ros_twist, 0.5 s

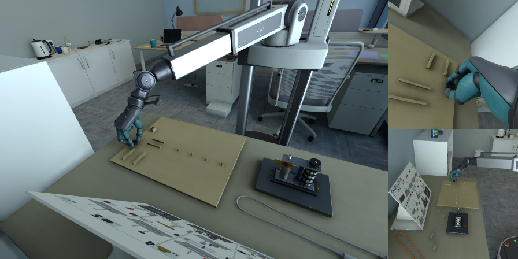R 781 -375 25, 0 0 -100, 97 -24 0, 18, tips 15 30 122, 24 61 123, 6 63 123, -8 30 71, -17 30 63. Base. Camera 1119 88 443, -70 -40 -59, -46 89 -6

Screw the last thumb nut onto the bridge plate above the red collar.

twist: {linear: {x: -0.007, y: 0.054, z: 0.046}, angular: {x: 0.00, y: 0.00, z: 0.17}}
gripper: {position: 0.002}
thumb: {thumb_x: 0.000, thumb_y: 0.005, thumb_z: 0.000}
index: {index_x: -0.001, index_y: -0.002, index_z: 0.000}
middle: {middle_x: 0.002, middle_y: -0.004, middle_z: -0.002}
ring: {ring_x: 0.000, ring_y: 0.000, ring_z: -0.009}
little: {little_x: 0.001, little_y: -0.001, little_z: -0.005}
cmd_vel: {linear: {x: 0.000, y: 0.000}, angular: {z: 0.000}}
